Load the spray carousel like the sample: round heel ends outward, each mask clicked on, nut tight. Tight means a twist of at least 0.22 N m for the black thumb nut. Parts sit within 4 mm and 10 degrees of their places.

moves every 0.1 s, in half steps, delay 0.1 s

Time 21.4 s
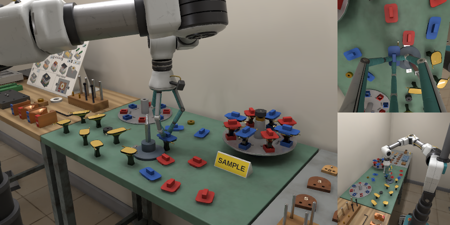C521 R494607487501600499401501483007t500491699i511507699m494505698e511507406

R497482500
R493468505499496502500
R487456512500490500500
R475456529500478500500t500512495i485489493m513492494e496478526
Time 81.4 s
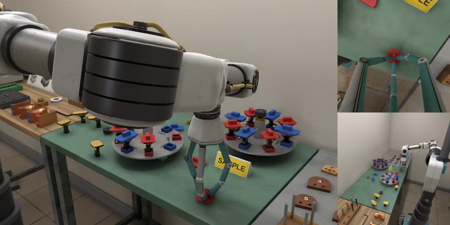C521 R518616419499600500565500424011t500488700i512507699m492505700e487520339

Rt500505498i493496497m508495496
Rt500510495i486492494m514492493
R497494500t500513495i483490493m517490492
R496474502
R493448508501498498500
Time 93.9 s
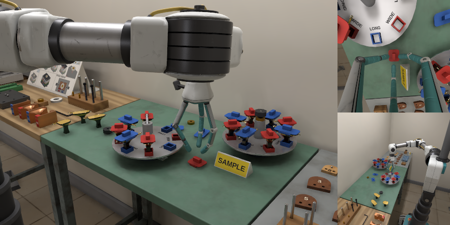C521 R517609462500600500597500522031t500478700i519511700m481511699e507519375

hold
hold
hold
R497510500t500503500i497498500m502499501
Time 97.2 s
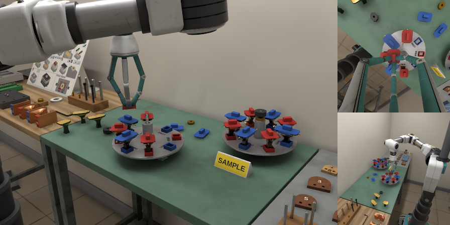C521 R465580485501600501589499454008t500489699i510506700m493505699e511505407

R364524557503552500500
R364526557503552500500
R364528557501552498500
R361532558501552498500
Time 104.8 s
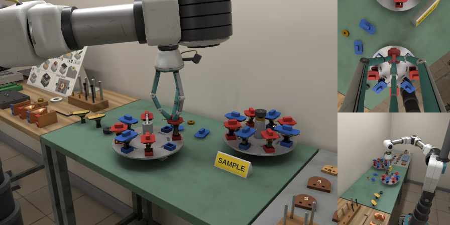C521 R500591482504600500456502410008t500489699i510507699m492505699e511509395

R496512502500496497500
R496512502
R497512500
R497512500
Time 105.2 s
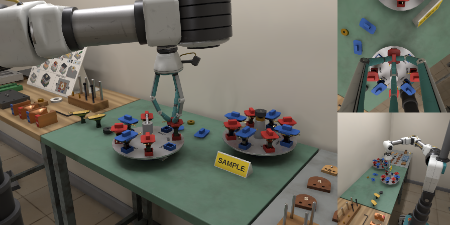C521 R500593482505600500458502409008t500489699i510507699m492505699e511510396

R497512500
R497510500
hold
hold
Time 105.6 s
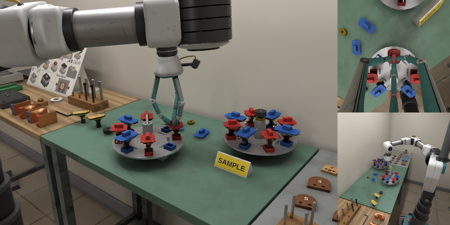C521 R500595482505600500458502409008t500489699i510507699m492505699e511511396

Ri485489493m512493495
hold
Rt500511497i484488493m513492495
Rt500509497i487491495m511494496
R497496500t500503499i496497499m504498499
R497494500t500499500i501500500m499500500
R497492500t500499500i501501500m499501500
R497490500t500498500i501501500m498501500
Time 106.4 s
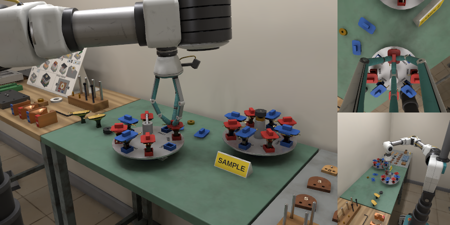C521 R500595482505600500458502409010t500488699i511507700m492505699e511511396

R497482500t500498500i501501500m498501500
R497474500t500495500i504502500m495503500
R498466509500502500500t500492500i507503499m492505500
R497466521m493504500
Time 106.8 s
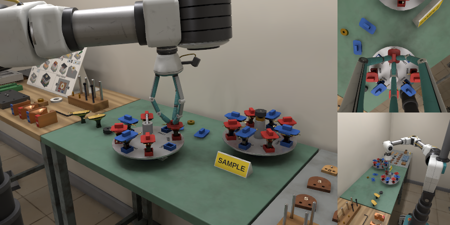C521 R500593483505600500458502409017t500485699i513509700m488507699e511510396

R499480554499506502500t500496500i504501500m495502500
R498498585500508503500
R497522614500510503500
R499540631500512503500
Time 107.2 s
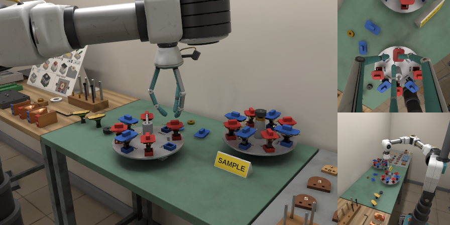C521 R500590489504600500456502410031t500478699i519511699m481511699e511509402

R498554635500512503500
R499564636502512504500e480534631
R499572628502512504500
R499578615503512503500
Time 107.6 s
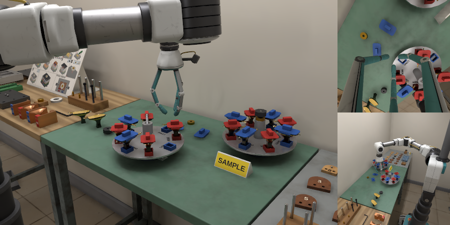C521 R500597509501600499450500413031t500478699i519511700m481511699e510513422

R498574585
R497566553
R498542524
R498522509
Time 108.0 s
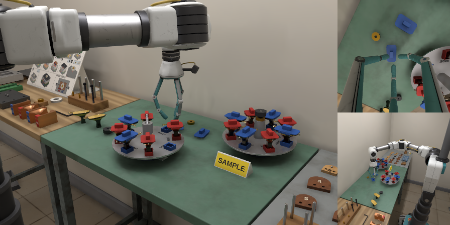C521 R500609524500600499446499416031t500478699i519511700m481511699e506520437

hold
hold
hold
hold
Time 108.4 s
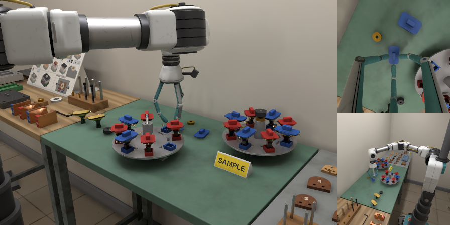C521 R500612525500600500446500416031t500478699i519511700m481511699e505521438

R496510499t500503500i497499500m502499500
R496520499t500505500i496497500m504498500
R496526499i496497500
R497522500t500505500i496497500m504498500
Rt500505500i495498500m504498500
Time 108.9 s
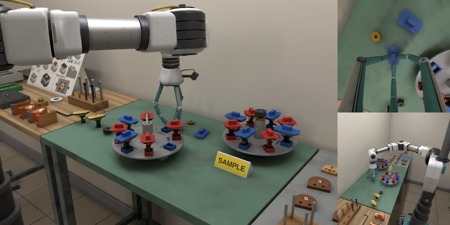C521 R500614525500600500446500416023t500482699i516509700m484509699e505523438

R497506500t500505500i495498500
Rt500505500i495498500m504498500
Rt500500501i500499500
R497498500t500499500m504498501
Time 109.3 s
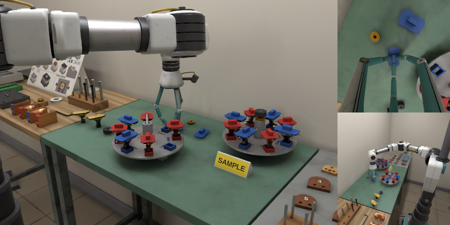C521 R500616525500600500446500416012t500488700i511507700m489507699e505523438

Rm499500500
Rt500508497i492495497m505497498
R497496500t500513496i486492495m511494495
R492488501t500514496i483490494m514492494
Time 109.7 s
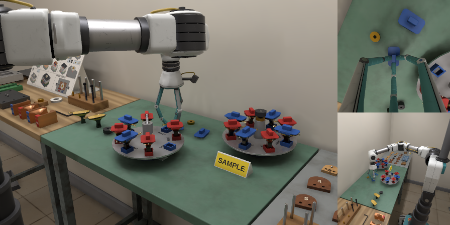C521 R500616525500600500446500416011t500488699i510507700m490506699e505524438

R482478503500498500500t500512496i484489493m514492494
R455470509498494499500t500509497i487490494m511493495
R425466514498488499500i488490495m510494496
R395466521498484499500
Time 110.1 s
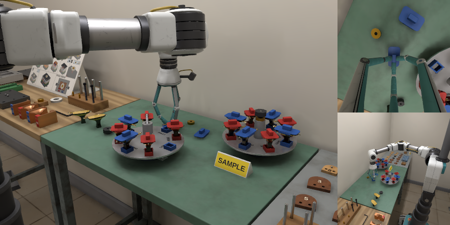C521 R496614526500600500447500415009t500489699i509507700m491505699e505522439

R376466525498480499500
R367466526498478499500
R362464526498478499500
R362466526498478499500
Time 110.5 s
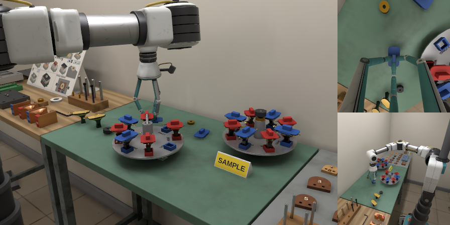C521 R478609530501600499456500410009t500489699i510507700m491505699e502520445

R360466525498476499500
R360468525498476499500
R362470526500476497500
R362472526500478497500e448484574
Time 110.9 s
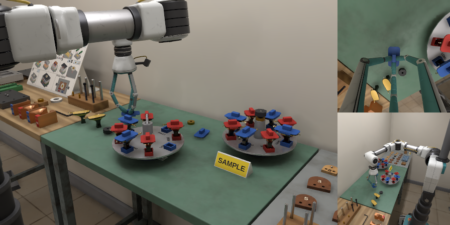C521 R457604534502600499468500405009t500489699i510507700m491505699e497517455

R369476524501480498500i488489494m511495496e447482568
R388486520500482500500
R413494515500486500500
R447500510
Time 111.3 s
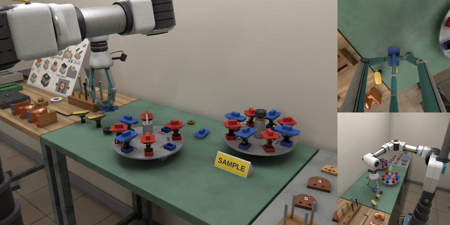C521 R438601537503600499478500402009t500489699i510506700m492506699e488514466

R472500505
hold
R496498499
hold
hold
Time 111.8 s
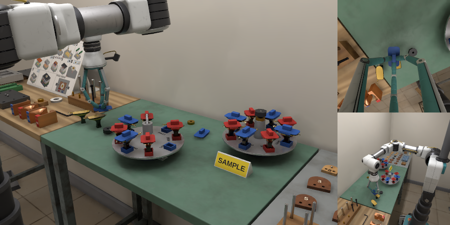C521 R433601538503600499481500402009t500489699i510506700m492506699e485514470

R482498506
R462496510
R432500521498500499500
R410504528
R398510533497500497500
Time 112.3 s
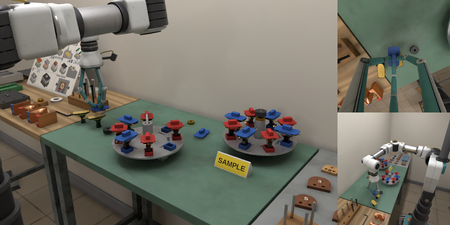C521 R429601539503600499481500402009t500489699i510506700m492506699e483514472

R398514533
R417516526i487489494m509495497
R440516517
R467512508
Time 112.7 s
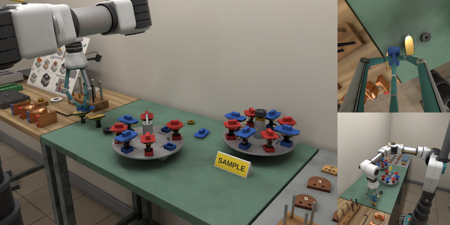C521 R414603544504600498481498402009t500489699i510506700m492506699e471516482

hold
hold
hold
Rm510495496
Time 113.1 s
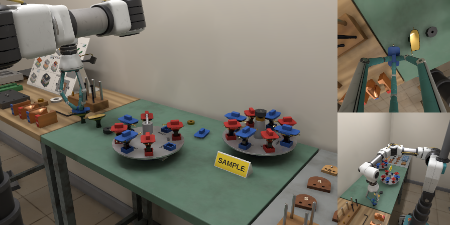C521 R411604546504600498480499402009t500489699i510506700m491506699e469517484

Rt500510497i486489493m511495496
hold
R500500500
R500504500
R500508500500498500500
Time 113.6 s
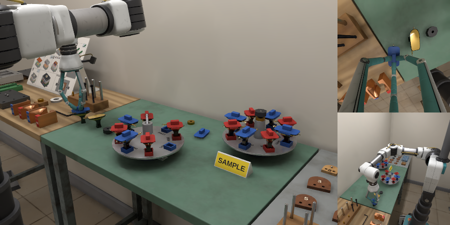C521 R411604546504600498481499402009t500489699i510506699m492506699e469517484

R500510500
R498512499
R498514499
R498516499
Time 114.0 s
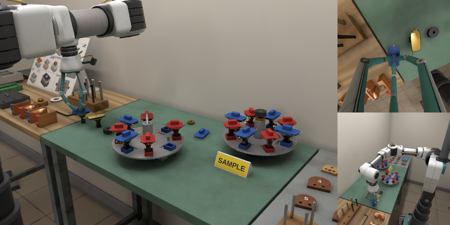C521 R411606546504600498481499402009t500489699i510506699m492506699e469518484

R498520499t500512496i484487492m513493495
R500524500t500513496i483486492m514491494
R500528500
R500528500t500513495i482489492m514490493
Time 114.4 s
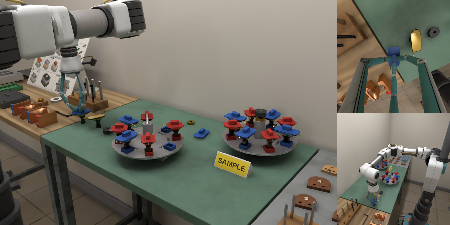C521 R411606546504600499481499402008t500490699i510507699m492506699e469519484

Ri482489493
R500528500
hold
hold
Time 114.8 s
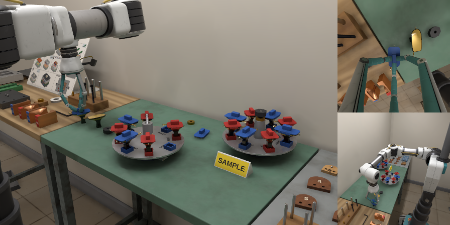C521 R411607546504600499481499402008t500490698i510507698m492506698e468519484

R501502498
R504478495
R516446490499498502500
R531416479499494502500
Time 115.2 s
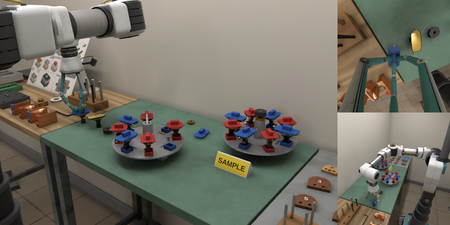C521 R411606546504600498482499402008t500490698i509507699m492505698e468519484

R554408462500490500500t500512497i486489494m513494496
R578418449500486500500t500510497i489491495m510495497
R599434437500482500500
R611446429500480500500
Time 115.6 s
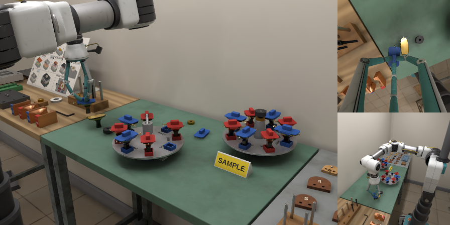C521 R420593540504600498487499401009t500490699i509507699m491506698e476512478

R616452426498478499500i488490495
R618456424498478499500
R619456426497478500500
R619456426497478500500
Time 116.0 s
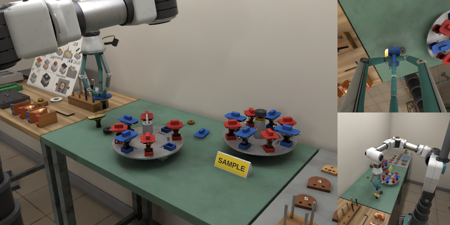C521 R438586529504600499498499400009t500490699i509507699m491506698e490507464

R619458426498478499500
R618460424500478500500
R618464424500476500500
R619468423500476500500
